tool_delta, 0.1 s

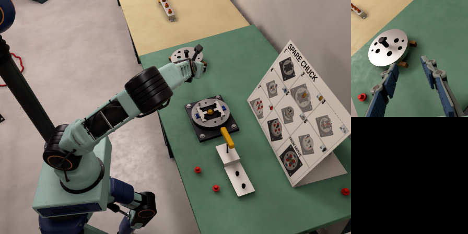R -27 915 1078, 12 63 76, 95 14 -27, 50. Base. Camera 1015, -9 75 66, 99 12 0

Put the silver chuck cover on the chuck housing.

R511478518503514491500 B500500500
